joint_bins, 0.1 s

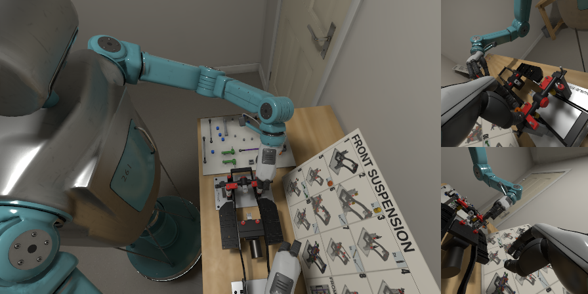R joints 29 31 -2 98 88 -70 -59, 529 -206 146, 35 44 -82, 29 78 55, 12, tips 15 33 124, 21 60 125, 4 60 125. L joints 66 16 -55 83 82 -80 -43, 484 -5 115, 1 -3 -100, 11 99 -3, 3, tips 16 -34 124, 16 -59 126, 7 -45 70. Torso joints 324. Base. Camera 405 -289 732, -6 55 -83, 100 3 -6

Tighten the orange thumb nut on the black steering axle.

128 128 128 128 128 128 128 32 128 128 128 128 128 128 128 128 128 128 128 128 128 128 128 128 0 128 127 128 128 128 128 128 128 128 128 128 128 128
